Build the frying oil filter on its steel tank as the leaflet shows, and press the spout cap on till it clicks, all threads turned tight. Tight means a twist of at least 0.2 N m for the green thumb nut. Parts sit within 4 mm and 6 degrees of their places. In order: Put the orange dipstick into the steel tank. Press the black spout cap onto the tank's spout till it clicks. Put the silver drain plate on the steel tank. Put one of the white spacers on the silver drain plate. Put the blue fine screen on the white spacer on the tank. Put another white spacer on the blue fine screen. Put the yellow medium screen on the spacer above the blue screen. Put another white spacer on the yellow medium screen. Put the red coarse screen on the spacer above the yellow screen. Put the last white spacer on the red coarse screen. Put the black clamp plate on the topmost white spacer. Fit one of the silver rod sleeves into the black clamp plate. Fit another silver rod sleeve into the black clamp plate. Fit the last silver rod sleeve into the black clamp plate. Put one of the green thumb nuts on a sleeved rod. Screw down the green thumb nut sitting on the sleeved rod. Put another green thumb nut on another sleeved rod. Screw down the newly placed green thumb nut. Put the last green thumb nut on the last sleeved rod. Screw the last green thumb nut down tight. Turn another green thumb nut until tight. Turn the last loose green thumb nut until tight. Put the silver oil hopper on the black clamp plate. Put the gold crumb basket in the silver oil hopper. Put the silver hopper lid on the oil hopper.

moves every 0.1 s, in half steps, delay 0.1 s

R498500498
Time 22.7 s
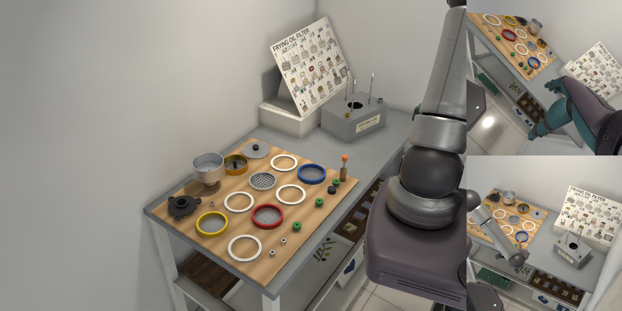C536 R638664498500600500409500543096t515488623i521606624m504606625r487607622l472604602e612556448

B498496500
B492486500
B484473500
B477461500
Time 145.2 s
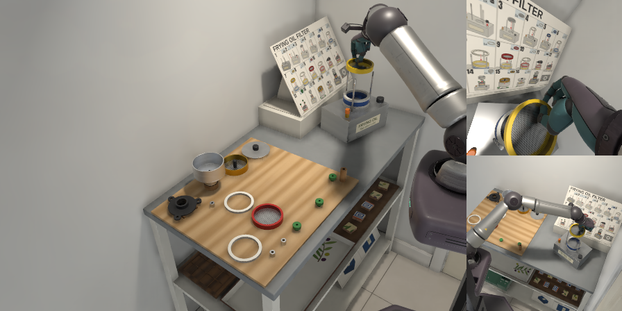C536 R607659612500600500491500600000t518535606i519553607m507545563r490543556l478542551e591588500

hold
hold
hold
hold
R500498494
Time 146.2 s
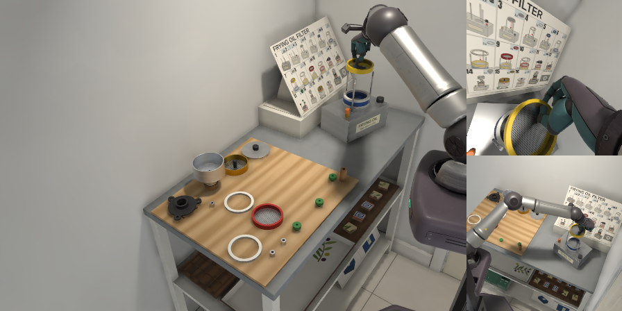C536 R607659611500600500491500600000t518535606i519553607m507545563r490543556l478542551e591588500

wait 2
R502506498
R504518500
R504526500
R502530498
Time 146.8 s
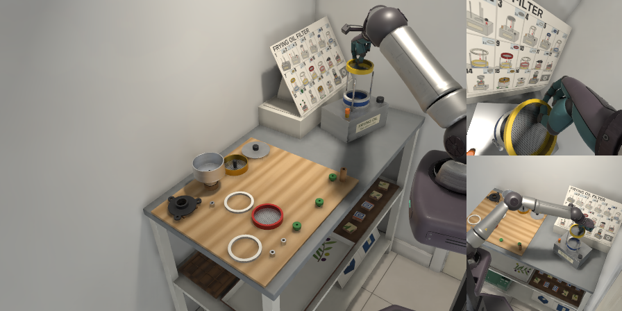C536 R607661612500600500491500600000t518535606i519553607m507545563r490543556l478542551e591589501

R502538498
R502550498
R502570496
R502586496
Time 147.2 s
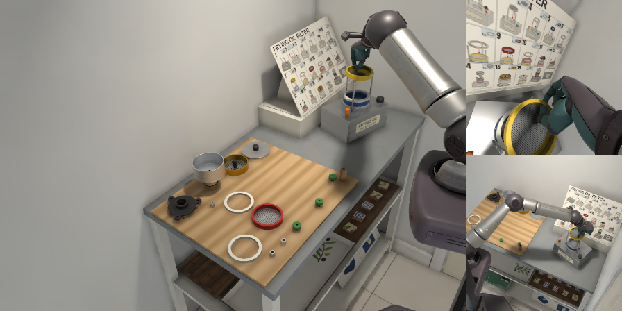C536 R607669612500600500491500600000t518535606i519553607m507545563r490543556l478542551e591592503

R502592496
R502586498e500544520
R500566498
R500542496500500500500
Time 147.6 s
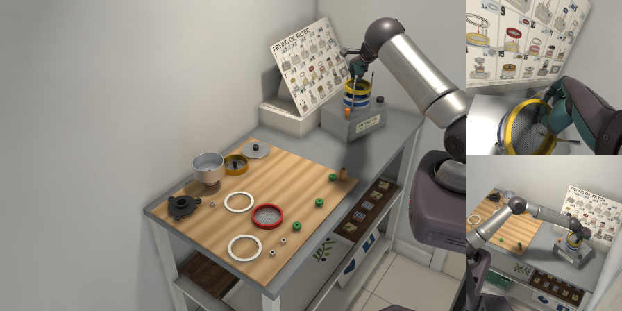C536 R607684612500600500491500600000t518535606i519553607m507545563r490543556l478542551e592599506

R500520496
hold
hold
hold
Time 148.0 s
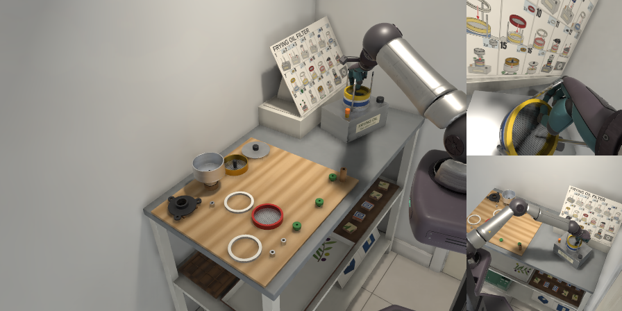C536 R607688612500600500491500600000t518536606i519553607m507545563r490543556l478542551e592600507

R502498498t500504498i501496498
Rt500501500i500499500
Rt500499500i500501500
Rt500497500i499503500
Rt500495500i499505500
Rt500492502i499510500m500499505r500500503l500499502
Rt500497500i499508500m500500506r500499504l500498505
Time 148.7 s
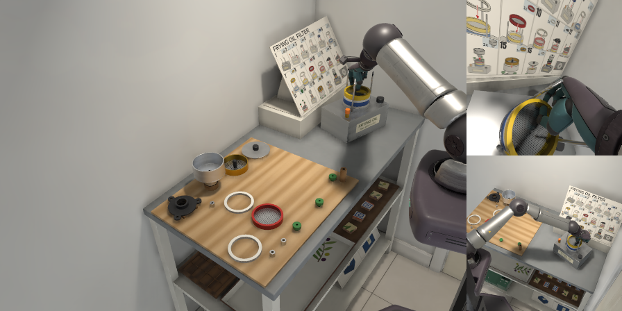C536 R607688612500600500491500600004t518531606i518557608m507545563r490543556l478541551e592600507

Rt500501500m500500506r500498507l500499504
Ri500501500m500500506r500499504
Rt500501500m500499505r500501503l501500502
Rr500500502
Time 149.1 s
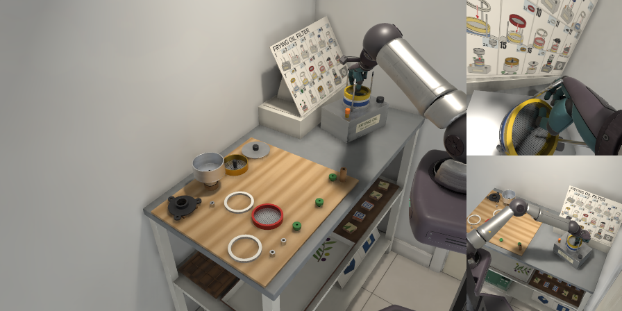C536 R607688612500600500491500600008t518530606i518564608m507544571r490541562l478540556e592600507

Rr500500502l500500502
Rl500500502
Rr500500501
Rr500499501
R500480496l501499501
R500452496
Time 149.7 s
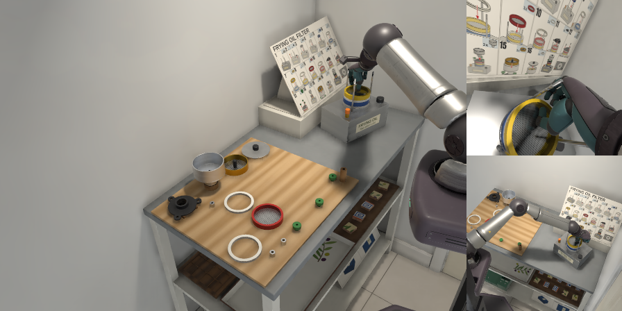C536 R607688612500600500491500600008t518530606i518564608m507543574r490540566l479539559e592600507

R500416496
R502386498
R497372492t500499500i500501500
R491368485500498500500
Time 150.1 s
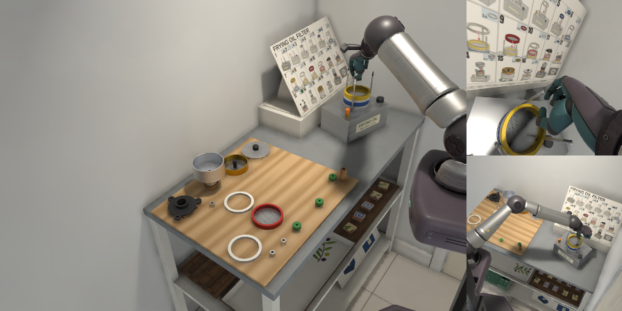C536 R607671612500600500491500600008t518530606i518564608m507543574r490540566l479539560e591592503

R469390464500494500500e478442456
R443424440500486500500e465438442
R422468420498478500500
R413502410498468500500
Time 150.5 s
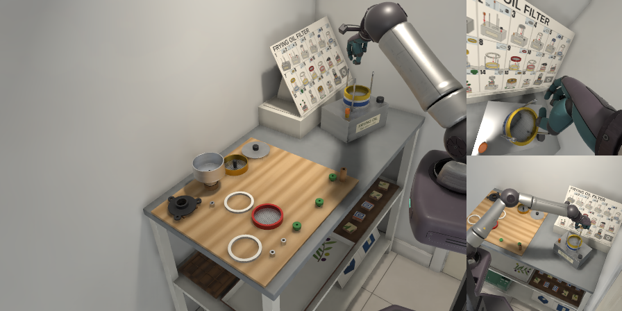C536 R601657605500600501486499599009t518530606i518565608m507543574r490540566l479539560e588584497

R413526408498462500500
R417536412500456500500
R419540414500454500500
R419540416500454500500e506470473
